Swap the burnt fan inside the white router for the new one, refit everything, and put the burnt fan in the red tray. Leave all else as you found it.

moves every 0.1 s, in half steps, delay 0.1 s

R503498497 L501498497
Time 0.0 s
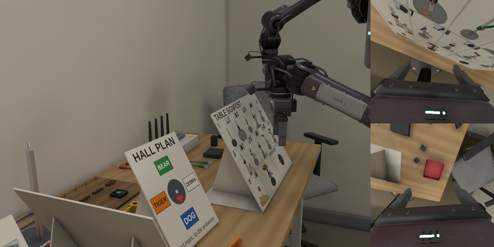C513 R588560636500600500512500599110e651450629 L570576527500600500511500599110e624551460

R503492497 L501494497
R503480497e496484501 L501480497e499482503
R504464499e496468501 L501464497e499464503
R504450499e498458501 L503452497e497456503
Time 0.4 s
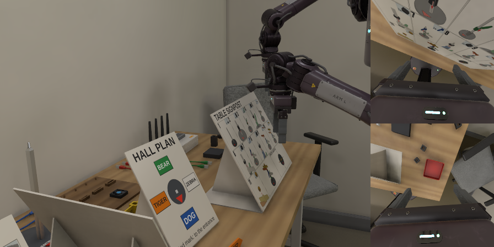C513 R588556636500600500512500599110e651445628 L570571527500600500511500599110e624547461

R503448497e500458500 L503450497e495458504
R501454497e498462501 L501454497e495458506
R501458497e496464501 L501460497e497460505
R501460497e496464501 L502462499e499460503
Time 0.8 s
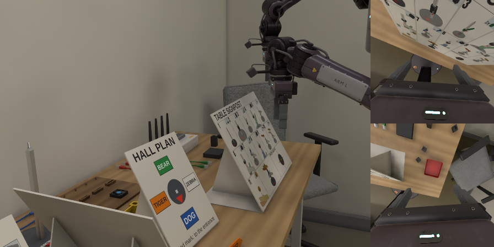C513 R588546636500600500512500599110e651438628 L570562527500600500511500599110e624540461

R503468497e495468504 L502470499e500460500
R503484497e495482504 L501484497e502472499
hold
hold
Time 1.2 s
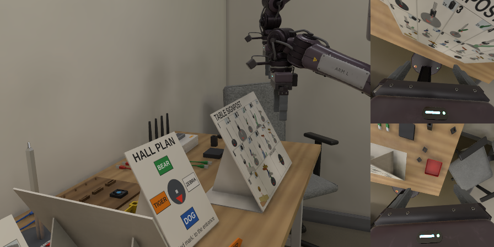C513 R588541636500600500512500599110e651431629 L570557527500600500511500599110e624532461

R501496497
hold
hold
R501498497
R495500497501500504500 L503498497
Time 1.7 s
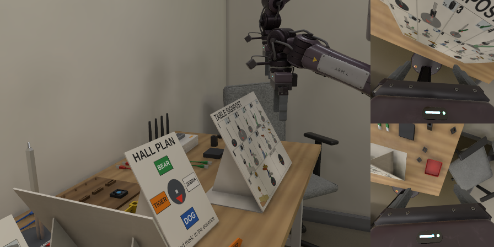C513 R587541636500600500512500599110e651431629 L570557527500600500511500599110e625533461

R487504498500498508500e504518507
R476508497502496512500e506530511
R463512497503496516500e504540513
R453514496504496520500e507548515
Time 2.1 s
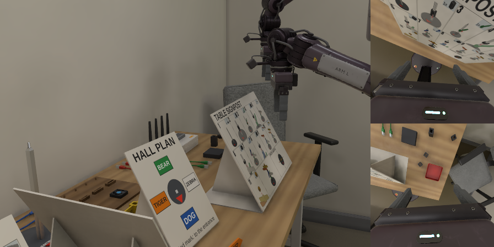C513 R583543636493600501510500600110e652434630 L570557527500600500511500599110e625533460

R446514496503496522500e507556515
R437514494503498524500e509562514
R428514491506498527500e506574513
R423512489507498529500e503584510
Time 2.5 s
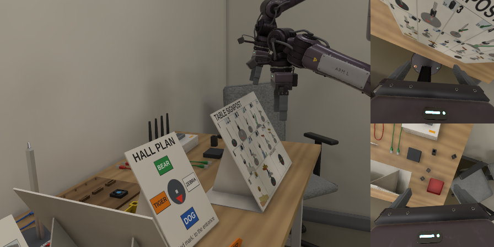C513 R569547636476597503508499600110e653446633 L570557527500600500511500599110e625532460

R419508488507502529500
R416504487510504531500
R415500483509506529500
R416498480508508527500
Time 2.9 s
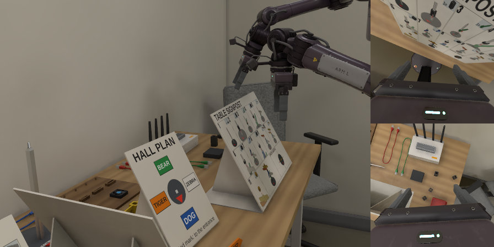C513 R550549633455589509510495599110e654464634 L570557527500600500511500599110e625533460

R417494476508510527500
R420492473507512523500e471590474
R425490469506514519500e463594463
R432490465505514515500e460586458
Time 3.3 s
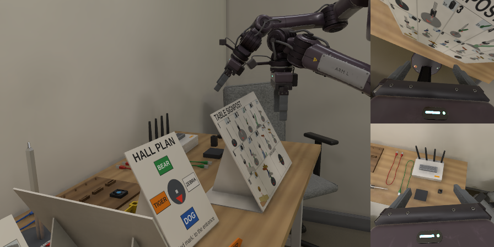C513 R531549628441579518519492598110e648485630 L570557527500600500511500599110e625533460

R439488460504514511500e457578455
R446488456503514510500e453570450
R454488454502514506500e454560447
R462488451499514503500e452550446
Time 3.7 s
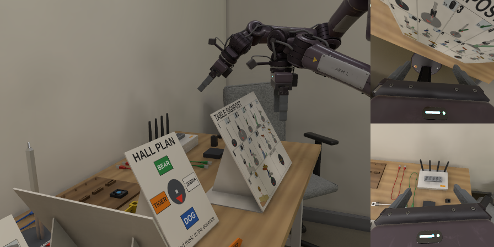C513 R518547620438574526530492595110e639503620 L570557527500600500511500599110e625533460

R465488450498512501500e454542447
R472490450497508499500e457536451
R477490453497506497500e460528454
R482488455499506496500e464520459
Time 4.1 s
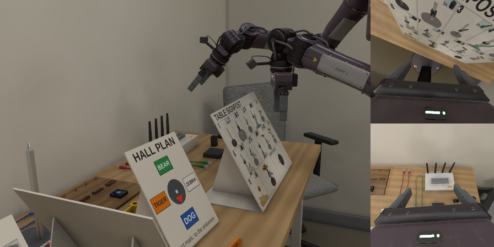C513 R510545609441575530538494592110e629513608 L570557527500600500511500599110e625532460

R487490460499504496500e471514467
R492492467497502499500e477510474
R495494477497502499500e483506480
R498494486499502498500e486502488
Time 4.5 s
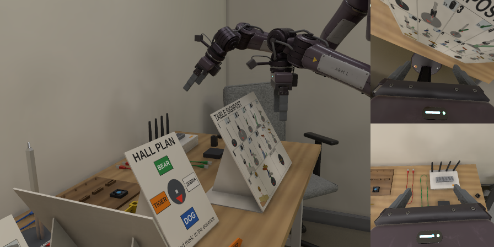C513 R507543601443577530540494591110e623517600 L570557527500600500511500599110e625533460

R501496491
hold
hold
hold
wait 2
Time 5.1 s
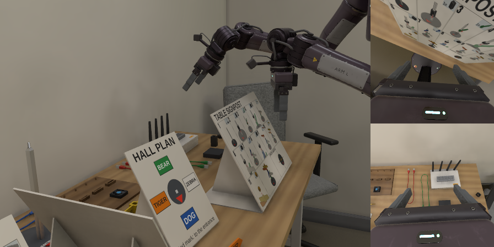C513 R507543600444577530541494591110e622517598 L570557527500600500511500599110e625533460

R503496497
hold
R503496497
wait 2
R503498497 L499498496502498506497
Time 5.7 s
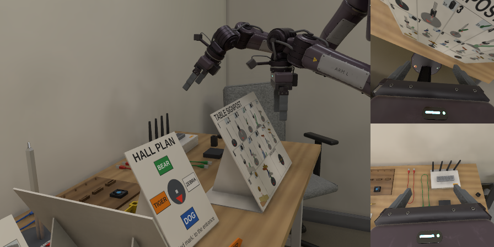C513 R507543600444577530541494591110e622517598 L570557527500600500511500599110e625533460

L492498494504494511490
L487496492506490519500
L482494489508488525489
L479494488509486529500
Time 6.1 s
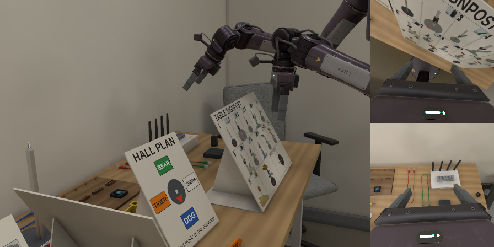C513 R507543600444577530541494591110e622518598 L568556526489599503506498600094e624533456

L479492488508486531492
L483490486508488531500
L485488486510490531491
L487488485510490531500
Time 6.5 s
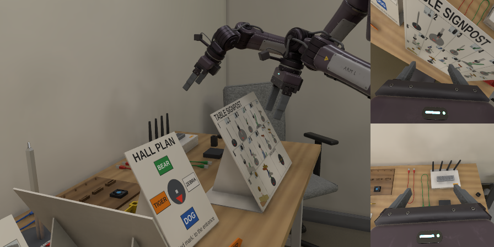C513 R507543600444577530541494591110e622518598 L563555523465594507497492600078e616532442

L488484483512492532490
L488480481514496531500
L486480475515500529492
L474476470515504529500
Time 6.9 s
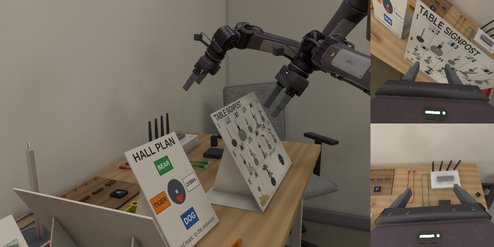C513 R507543600444577530541494591110e622518598 L560551520443581513496481598059e601522426

L458474467517506526500
L441474464516506524500
L425476463513506521500
L414478466512504517500e512472457
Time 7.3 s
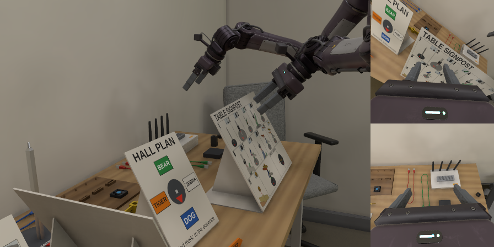C513 R507543600444577530541494591110e622518598 L548546512429566524504470595057e588504411

L410482467510500512503e523494468
L409482472510496505500e528514483
L409482476513494500500e523522499
L408482481513492494500e509524514
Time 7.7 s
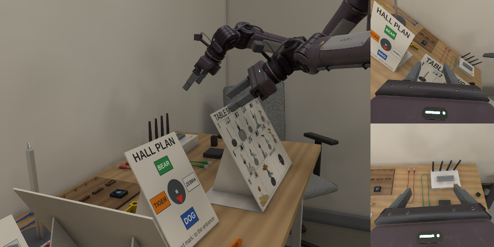C513 R507543600444577530541494591110e622518598 L527541506424559529506462592060e592501403

L407482485515490489496e495524531
L412482488516488484500e486524542
L420482492518486484500e480518548
L442484495515488487506
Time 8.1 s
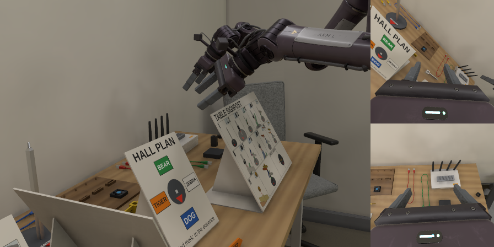C513 R507543600444577530541494591110e622518598 L506538503428562530494452587060e592506408

L466488498510494491500
L485492498
hold
L503498497500498500500
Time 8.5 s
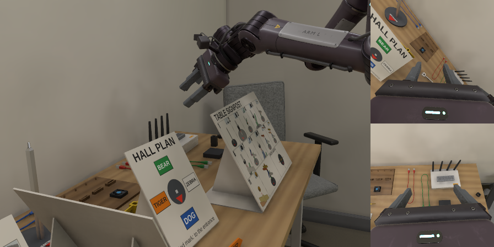C513 R507543600444577530541494591110e622517598 L499536503430565531487447584056e589508414

hold
L502498499
hold
B503502500
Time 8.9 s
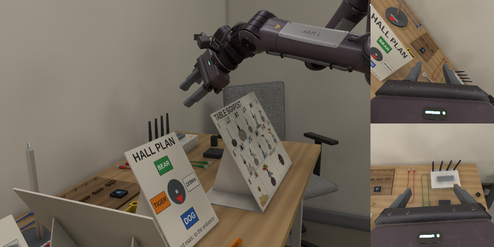C513 R507543600444577530541494591110e622517598 L499536502430565530486447583056e589508415

B510505500
B517509500
B523513501
B528517501
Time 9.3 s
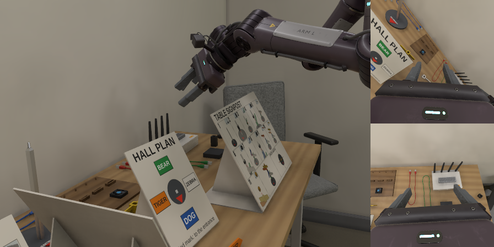C513 R502543598444577530541494591110e618517597 L494536501430565530486447584056e585508413

B533520501
B538522501
B541523501
B543525501
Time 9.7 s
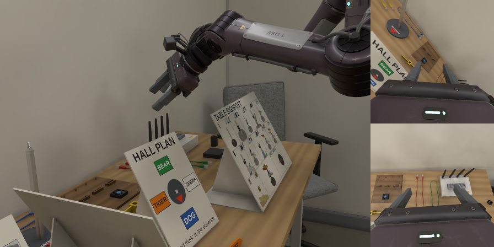C513 R484543590444577530541494591110e602517590 L477536492430565530486447583056e570508406

B545526501
B546526501
B546526501
B545526501
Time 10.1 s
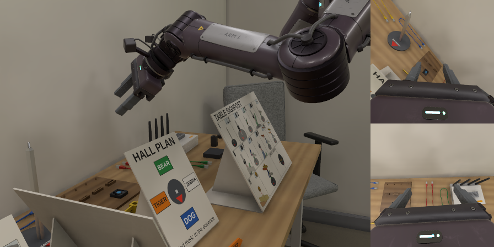C513 R462543580444577530540494591110e581517580 L455536483430565530486447583056e549508397

B543524500
B539522500
B535520501
B530518501
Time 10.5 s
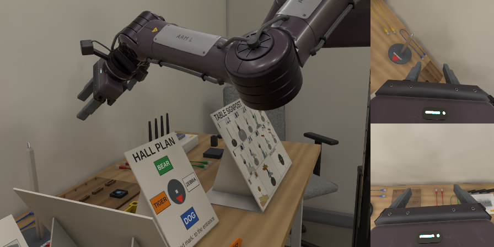C513 R442543571444577530540494591110e561517571 L435536474430565530486447583056e529508388

B526515501
B520511500
B513507500
B506503500
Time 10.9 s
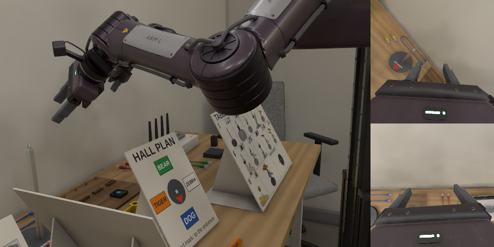C513 R431543566444577530540494591110e548518566 L424536468430565530485447583056e517508382

hold
hold
hold
hold
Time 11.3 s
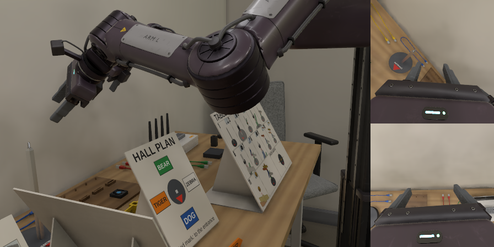C513 R431542566444577530540494591110e546518565 L424536468430565529486447583056e515508381

hold
hold
hold
hold
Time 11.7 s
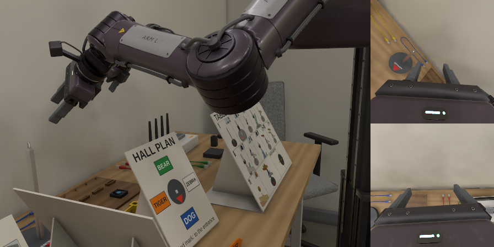C513 R430543566444577530540494591110e546517565 L423536468430565529485447583056e515508382

hold
R503500497500500500497
R505512488499500496500
R510528476495500491489
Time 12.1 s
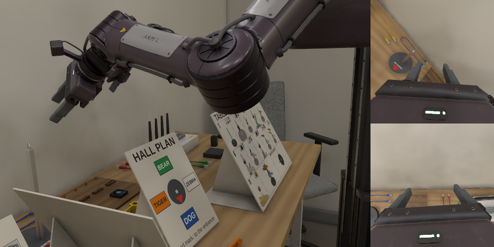C513 R431543566444578530540494591110e546517565 L424536468430565529486447583056e515508382

R517548459492502486500
R522566447488502483491
R524574441487502479500
R525578438487502477492
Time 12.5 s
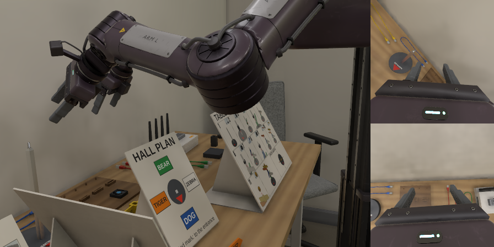C513 R434556556454586524540496591091e545521559 L424536468430565529485447583056e515508382

R527578437487502477500
R527578437487502477491
R525578438487502477500
R525576438487502477492
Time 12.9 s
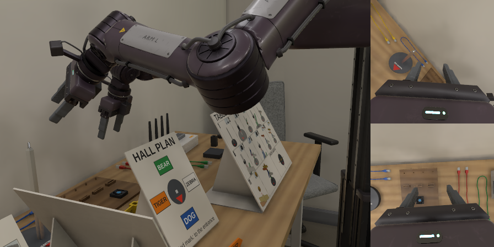C513 R439574542471594515541498591074e542524548 L424536468430565529485447583056e515508382

R525576438487502477500
R525574438487502477493
R526572440487502479500
R524568442490502480497
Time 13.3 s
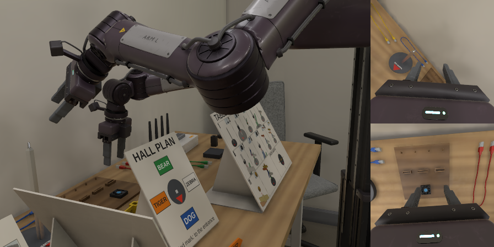C513 R444592528489599506543499590059e537524539 L424536468430565529485447583056e515508382

R520552456491502484500
R513532473493502492500
R509514487497500497500
hold
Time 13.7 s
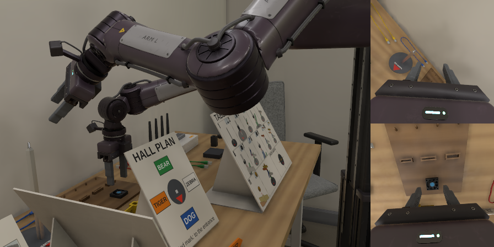C513 R448602520500600500544500590056e532521533 L424536468430565529485447583056e515508382

hold
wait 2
R502498501
R501498504
hold
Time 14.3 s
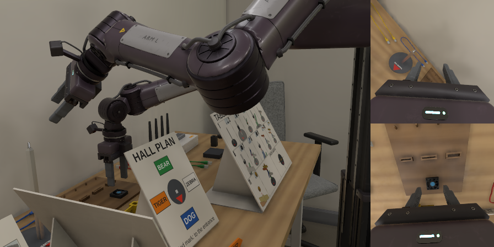C513 R448602520500600500543500590056e532521533 L424536468430565529485447583056e515508382

R503498503
hold
hold
hold
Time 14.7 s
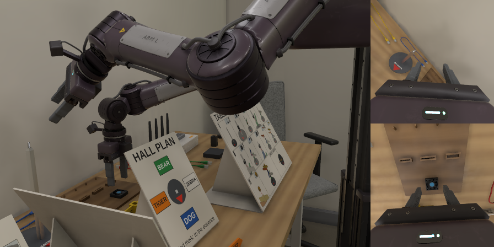C513 R448602520500600500543500590056e532521533 L424536468430565529486447583056e515508382

R502506499
R502516499
R504526499499502498500
R504532499
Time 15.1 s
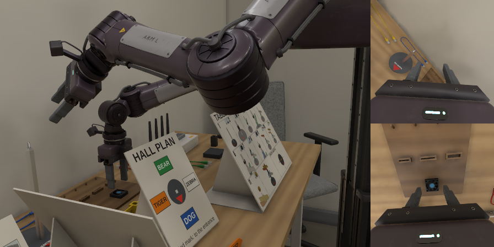C513 R448605520500600500544500590056e531521533 L424536468430565529486447583056e515508382

R504530499
R504524499
R504516499
R504508501
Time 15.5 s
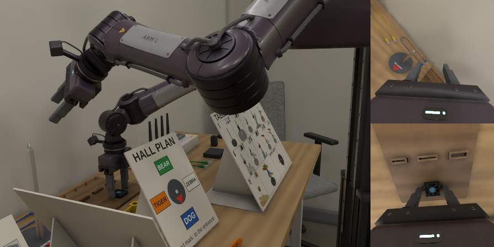C513 R448612520501600500544500590056e527518532 L424536468430565529486447583056e515508382

R502500501
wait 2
R504496501500500500460
R504498501500500500460
R504498501500500500460
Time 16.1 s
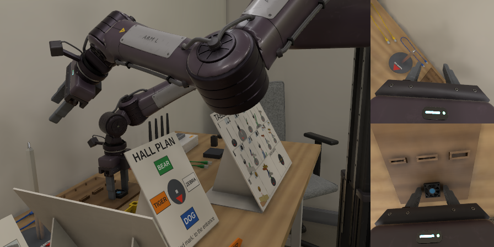C513 R448613520501600500544500590056e527518532 L424536468430565529486447583056e515508382

hold
hold
R504496499500500500460
R504496499500500500490
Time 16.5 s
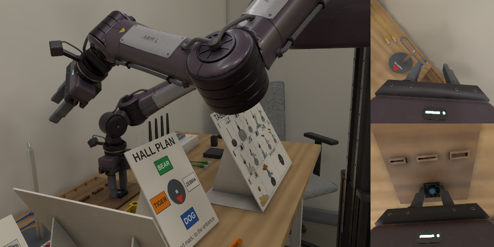C513 R448613520501600500544500590039e527518532 L424536468430565529485447583056e515508382

R502498501501500502490
R502498501501500502490
hold
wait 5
R506496500
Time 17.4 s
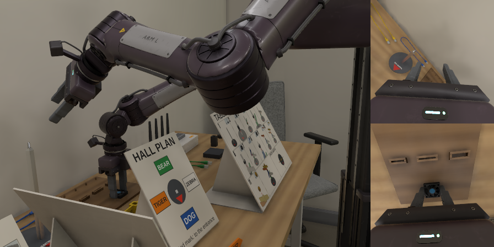C513 R448613520500600500544500590039e527518532 L424536468430565529485447583056e515508382

hold
hold
hold
R502488499e490492503
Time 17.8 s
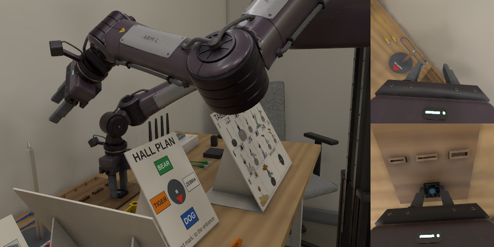C513 R448613520500600500544500590039e527518532 L424536468430565529486447583056e515508382

R502474499
R502456501
R505442503498496499500
R505428509498492499500
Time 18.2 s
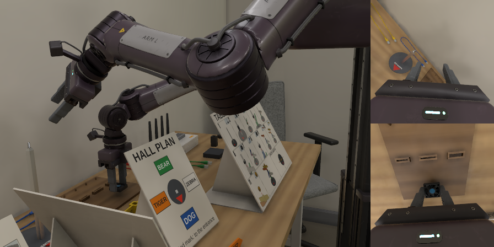C513 R448606520500600500544500590039e529520533 L424536468430565529486447583056e515508382

R506422519499486498500
R509424535501482498500
R511426549501480498500
R511430555501478498500
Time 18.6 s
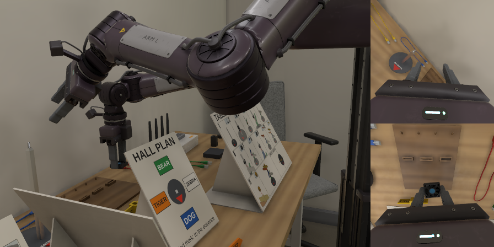C513 R449589526501600500533500594039e533522534 L424536468430565529485447583056e515508382

R510440553501478498500
R506454540502482499500
R504470526502488499500
R502486514
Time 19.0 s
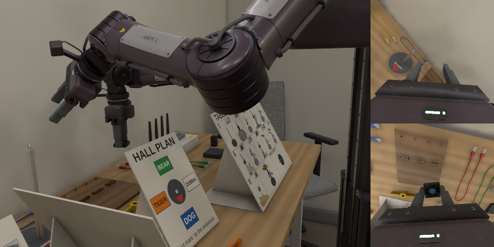C513 R450578536501600501519499598039e533522532 L424536468430565529486447583056e515508382

R501494504500498500500
hold
hold
R504498499
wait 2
R503498497
hold
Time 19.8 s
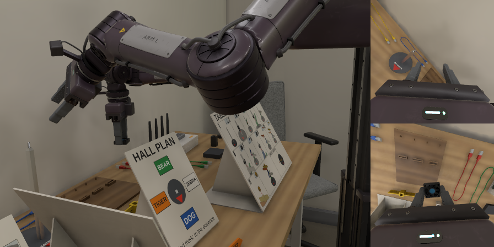C513 R450577537501600501518498598039e532522532 L424536468430565529486447583056e515508382

hold
hold
B500498499
B500491494
B500481488
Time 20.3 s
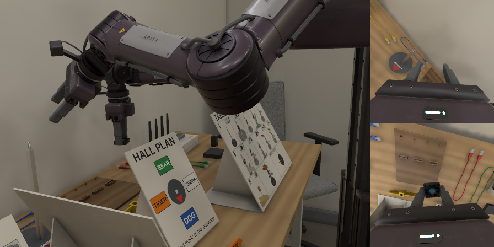C513 R450577537501600501518498598039e533522532 L424536468430565530486447583056e515508382

B501472481
B501464475
B500456471
B500449467
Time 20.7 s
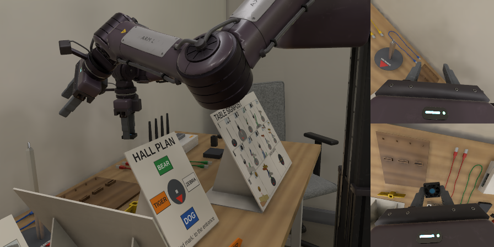C513 R455577556501600502523498597039e537522547 L425536489432565534490446584056e511508398

B500445464
R504496498 B500442461
B500440460
B500439459
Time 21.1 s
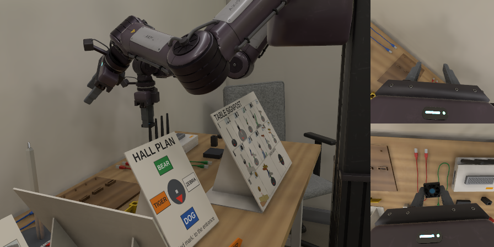C513 R471577600501600501535498594039e553522583 L433536537437565542501447585056e506508440

B499441460
B499443462
B500447465
B500453468
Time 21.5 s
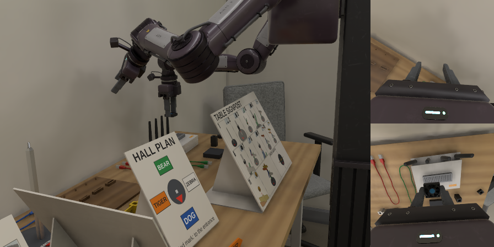C513 R489577635501600501545499589039e567522605 L444536577441565548510447584056e506508467

B500460473
B501468479
B501477485
B500486490
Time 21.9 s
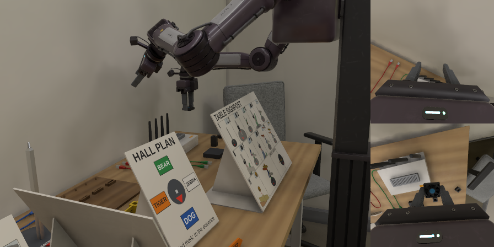C513 R506577661501600500553499585039e580522625 L456536607446565553517447583056e509508492

hold
hold
hold
hold
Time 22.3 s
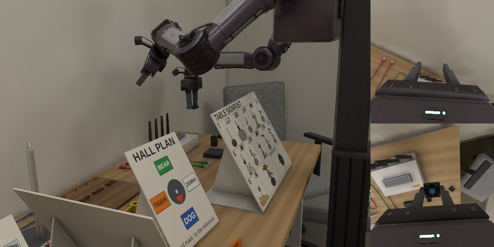C513 R509577666501600501554499584039e583522628 L459536612447565554519447583056e509508496

hold
hold
hold
hold
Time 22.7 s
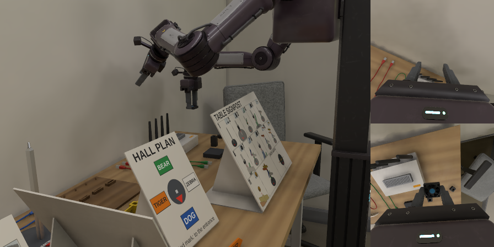C513 R509577665502600501554498584039e583522629 L459536612447565554519447583056e509508497

hold
hold
R502500499 L502500499
R503510500e498508507 L503510500e499512506
